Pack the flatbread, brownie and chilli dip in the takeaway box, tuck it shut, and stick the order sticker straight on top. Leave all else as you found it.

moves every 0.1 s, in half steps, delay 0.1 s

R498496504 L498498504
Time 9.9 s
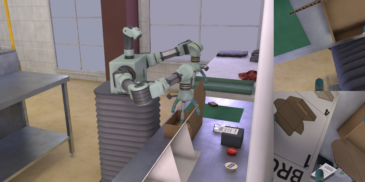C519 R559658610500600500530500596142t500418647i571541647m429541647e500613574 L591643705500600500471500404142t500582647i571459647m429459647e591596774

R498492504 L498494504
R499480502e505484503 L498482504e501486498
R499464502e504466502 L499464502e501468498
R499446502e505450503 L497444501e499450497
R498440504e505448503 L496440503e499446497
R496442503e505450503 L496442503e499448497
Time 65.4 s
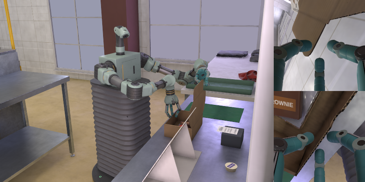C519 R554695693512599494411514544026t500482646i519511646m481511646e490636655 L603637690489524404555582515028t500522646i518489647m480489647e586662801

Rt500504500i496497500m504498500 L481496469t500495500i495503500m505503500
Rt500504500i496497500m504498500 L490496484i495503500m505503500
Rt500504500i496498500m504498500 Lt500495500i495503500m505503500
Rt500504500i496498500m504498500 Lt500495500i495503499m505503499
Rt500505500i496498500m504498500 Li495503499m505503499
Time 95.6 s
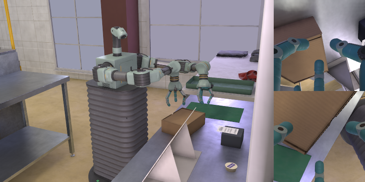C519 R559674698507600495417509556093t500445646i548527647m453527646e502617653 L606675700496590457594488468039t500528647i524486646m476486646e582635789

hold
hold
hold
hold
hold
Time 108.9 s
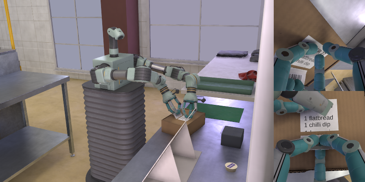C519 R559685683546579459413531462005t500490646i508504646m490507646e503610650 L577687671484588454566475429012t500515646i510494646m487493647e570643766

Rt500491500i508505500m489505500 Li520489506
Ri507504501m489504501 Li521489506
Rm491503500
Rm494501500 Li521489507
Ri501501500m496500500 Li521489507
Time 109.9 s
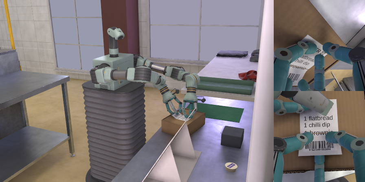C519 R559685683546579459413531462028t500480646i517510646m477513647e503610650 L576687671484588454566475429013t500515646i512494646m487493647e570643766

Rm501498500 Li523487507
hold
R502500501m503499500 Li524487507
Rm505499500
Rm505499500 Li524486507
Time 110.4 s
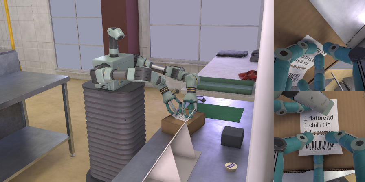C519 R559685683546579459413531462027t500480646i518510646m478511647e503610650 L576687671484588454566475429013t500515646i512493646m487493647e570643766

hold
Li525486508
hold
R497498501
R490498506 Li525486507
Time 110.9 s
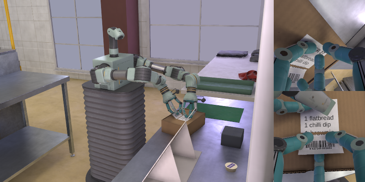C519 R559685683546579459413531462024t500480646i518510646m482510647e503610650 L576687671484587454566475429013t500515646i512493647m487493647e570643766

R482498514e505492509
R470494526e507476517
R458488533e510466525 L499512506
R445480536e507460523 L497498507
R437472525e499466511 L492484507
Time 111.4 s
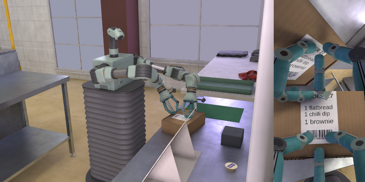C519 R554684687546579459413531462024t500480646i518510646m482510647e505607653 L576687671484587454566475429013t500515646i513493647m487493647e570643766

R443462490e476466480 L473478514i524485506e504500511
R454454452 L456482519i519488504e503510517
R464450421 L441496516i511491502e501520516
R469452408 L444512511i504494501
R469452403 L459528507i499497500
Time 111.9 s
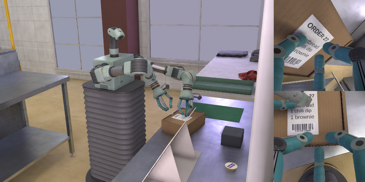C519 R543675680546579459413531462024t500480646i518510646m482510647e498598648 L569683673485588454566475429026t500515646i530485652m487493647e571643769

R472454405 L475538506i496497499
R475458413 L487536505i495496500
R481466424 L490522502i498494501
R487478452 L490498502i501493503
R493488477 L487476505
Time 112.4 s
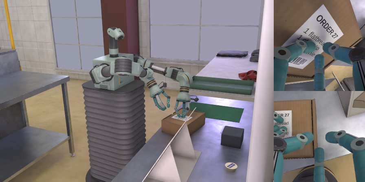C519 R537666661546579459413531462024t500480646i518510646m482510647e476593632 L566687674485588455566475429014t500515646i515493646m487493647e571646770

L477468516
L469472527i501497501
L465492532i497504498
L468512529i496506498
L477528520499500502500i496506498
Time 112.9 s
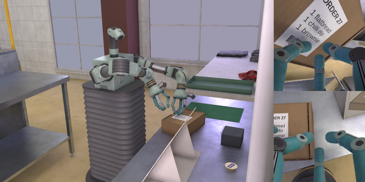C519 R536666659546579459413531462024t500480646i518510646m482510647e473592630 L560683678484588455566476429017t500515646i516488649m487493647e572645773

L488534512
L493524506
hold
hold
Li505496502
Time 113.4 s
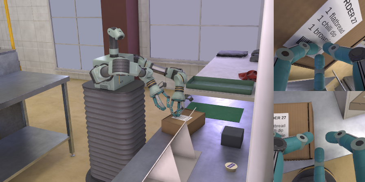C519 R537666659546579459413531462024t500480646i518510646m482510647e473592630 L558688680484587454567476430011t500515646i510495645m487493647e572649776

Li505496503
Li506495503
Li507494504
Rt500495500i504502500m496502500 L497500501t500505501i512492504m496498500
Rt500487500i511506500m489506500 L497482501t500513500i521486503m489493500
Rm489506500 L500462504t500517500i529481502m485491500
Ri508505500 L520450527i529482501
L540450555
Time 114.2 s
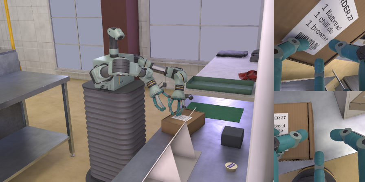C519 R537666659546579459413531463045t500469646i526515646m474515647e473592630 L558684681483588455567476429043t500529646i529483647m477486647e572647776

L561454578i499501500
L565458586i491506500
L571462589i489507500
L569464588
L569466588
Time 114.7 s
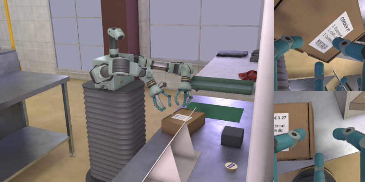C519 R537666659546579459413531462050t500467646i529517646m471516647e473592630 L571676696484587454567476430052t500533646i532481647m472484647e577640791

L569466588
L569466588
L567468587
L562470580
L551474569
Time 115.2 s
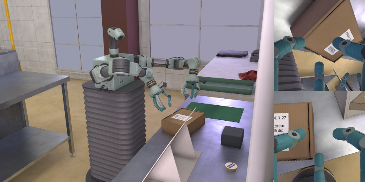C519 R537666659546579459413531462050t500467646i529517646m471516647e473592630 L589668717484587454567476430050t500533646i529483647m472484647e577634808

L532482544
hold
hold
hold
hold
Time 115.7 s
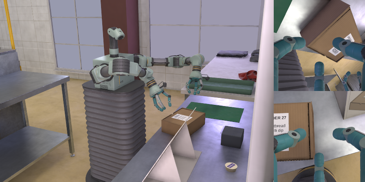C519 R537666659546579459413531462050t500467646i529517646m471516647e473592630 L595666725483587454567476430050t500533646i529483647m472484647e577631814

R497498501
hold
R495498502
hold
hold
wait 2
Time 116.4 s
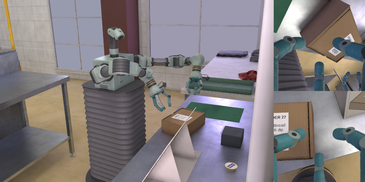C519 R536666659546579459413531462050t500467646i529517646m471516647e473592630 L595666725484587454567476430050t500533646i529483647m472484647e577631814

hold
hold
hold
hold
hold
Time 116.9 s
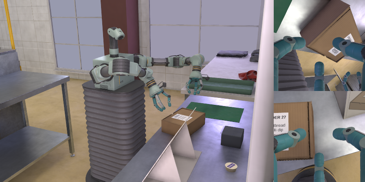C519 R536666659546579459413531462050t500467646i529517646m471516647e473592630 L595666725483587454567476430050t500533646i529483647m472484647e577631814

hold
hold
hold
hold
hold
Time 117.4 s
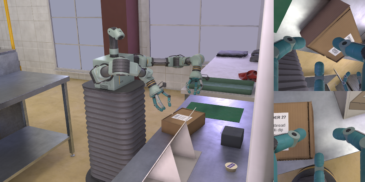C519 R536666659546579459413531462050t500467646i529517646m471516647e473592630 L595666725483587454567476430050t500533646i529483647m472484647e577631814

done
